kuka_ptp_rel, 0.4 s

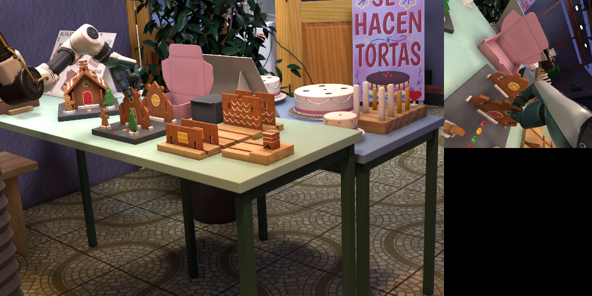R joints 12 12 94 -21 -77 22, 475 -404 138, -10 -30 -95, 88 -47 5, 2, tips 15 38 125, 24 54 126, 8 55 125, -10 42 56, -21 38 54. Torso joints 454. Base. Camera -1383 -1304 536, 91 30 -29, 29 -95 -7

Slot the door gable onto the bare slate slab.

PTP_REL {A1 -0.07, A2 -0.13, A3 0.01, A4 -0.14, A5 0.06, A6 0.03}
GRIP(3.7)
SET_thumb({thumb_x -3.4, thumb_y -29.5, thumb_z 12.2})
SET_index({index_x 2.7, index_y 15.1, index_z 5.2})
SET_middle({middle_x 2.1, middle_y 14.2, middle_z 6.6})
